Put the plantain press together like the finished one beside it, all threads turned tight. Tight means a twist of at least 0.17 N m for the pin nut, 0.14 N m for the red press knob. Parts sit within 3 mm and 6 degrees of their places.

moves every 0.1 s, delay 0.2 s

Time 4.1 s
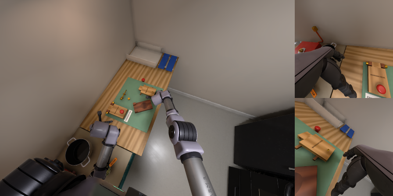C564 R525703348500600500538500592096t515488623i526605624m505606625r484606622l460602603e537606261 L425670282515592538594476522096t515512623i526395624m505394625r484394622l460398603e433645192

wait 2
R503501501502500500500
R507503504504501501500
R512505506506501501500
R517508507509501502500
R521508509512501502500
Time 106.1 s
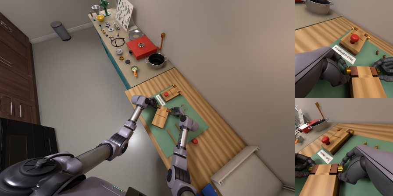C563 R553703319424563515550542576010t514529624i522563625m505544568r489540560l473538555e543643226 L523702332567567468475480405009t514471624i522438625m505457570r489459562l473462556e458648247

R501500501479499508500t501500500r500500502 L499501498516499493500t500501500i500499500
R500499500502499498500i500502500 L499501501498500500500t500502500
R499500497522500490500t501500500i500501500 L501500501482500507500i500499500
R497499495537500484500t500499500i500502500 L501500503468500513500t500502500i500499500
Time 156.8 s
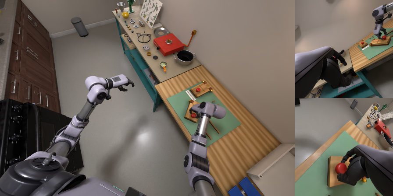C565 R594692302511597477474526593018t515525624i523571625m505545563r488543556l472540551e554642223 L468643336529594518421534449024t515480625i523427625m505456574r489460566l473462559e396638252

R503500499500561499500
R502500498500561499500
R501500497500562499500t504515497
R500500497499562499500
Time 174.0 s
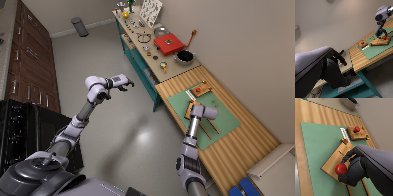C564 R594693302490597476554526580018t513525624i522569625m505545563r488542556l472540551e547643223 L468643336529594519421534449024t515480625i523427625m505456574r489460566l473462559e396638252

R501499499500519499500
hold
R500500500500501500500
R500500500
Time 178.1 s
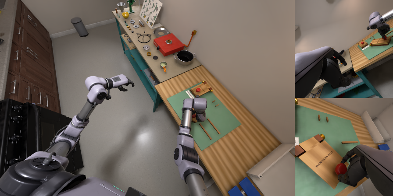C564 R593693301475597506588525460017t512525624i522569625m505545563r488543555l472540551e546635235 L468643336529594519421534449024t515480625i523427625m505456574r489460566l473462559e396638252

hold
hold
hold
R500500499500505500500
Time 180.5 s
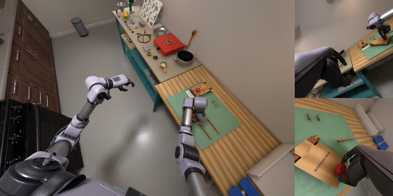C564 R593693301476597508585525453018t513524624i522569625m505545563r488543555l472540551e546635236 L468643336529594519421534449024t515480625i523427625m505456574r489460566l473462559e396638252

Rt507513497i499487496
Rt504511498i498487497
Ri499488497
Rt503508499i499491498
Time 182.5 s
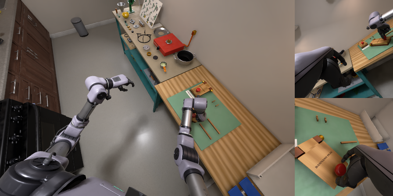C564 R593692301476597506589525463033t515514624i523579626m505543574r489540566l473538559e545636234 L468643336529594519421534449024t515480625i523427625m505456574r489460566l473462559e396638252

R499473498
R498470496
R497469494
R496470492
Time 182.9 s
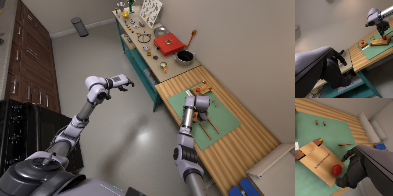C564 R593683300476597506589525463034t515513624i523580626m505543574r489540566l473538559e544636234 L468643336529594519421534449024t515480625i523427625m505456574r489460566l473462559e396638252

R495470491
R496471491
R496474491
R497478493
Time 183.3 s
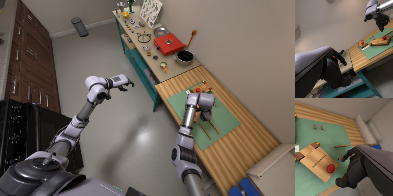C564 R591670297476597506589525463034t515513624i523580626m505543574r489540566l473538559e541636234 L468643336529594518421534449024t515480625i523427625m505456574r489460566l473462559e396638252

R497485495
R499491497
R499496498
R500498499
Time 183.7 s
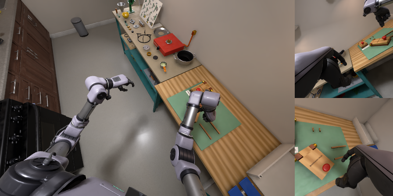C564 R590662294476597506589525463034t515513624i523580626m505543574r489540566l473538559e540636234 L468643336529594519421534449024t515480625i523427625m505456574r489460566l473462559e396638252

hold
hold
hold
hold
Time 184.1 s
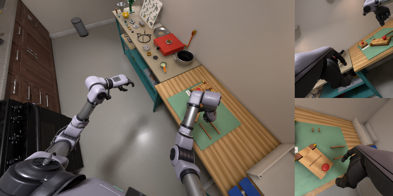C564 R590662294476597506589525463034t515513624i523580626m505543574r489540566l473538559e540636234 L468643336529594519421534449024t515480625i523427625m505456574r489460566l473462559e396638252

hold
hold
hold
hold
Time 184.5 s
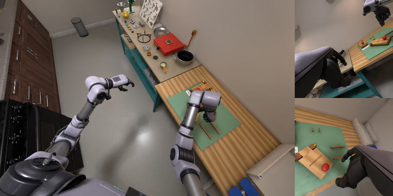C564 R590662294476597506589525463034t515513624i523580626m505543574r489540566l473538559e540636234 L468643336529594519421534449024t515480625i523427625m505456574r489460566l473462559e396638252

hold
hold
hold
hold
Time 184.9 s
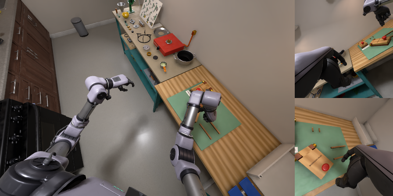C564 R590662294476597506589525463034t515513624i523580626m505543574r489540566l473538559e540636234 L468643336529594519421534449024t515480625i523427625m505456574r489460566l473462559e396638252

done
